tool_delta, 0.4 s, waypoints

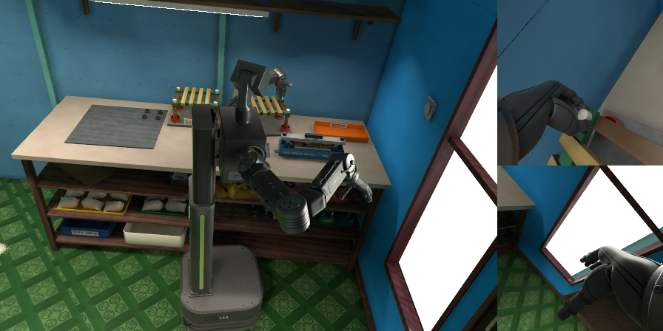R 477 908 1069, 0 100 0, 99 0 15, 81, tips 13 -10 103, 18 89 104, 3 90 105, -11 90 102, -24 88 86. L 291 1024 2123, 0 100 0, -37 0 -93, 18, tips 12 -23 105, 19 -54 106, 3 -53 106, -11 -46 102, -23 -48 92. Base. Camera 1184, 5 59 80, 100 -8 0

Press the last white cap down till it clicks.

R500500500 L500500475500500500521t500512500i499487500m500486500r500483500l499482501
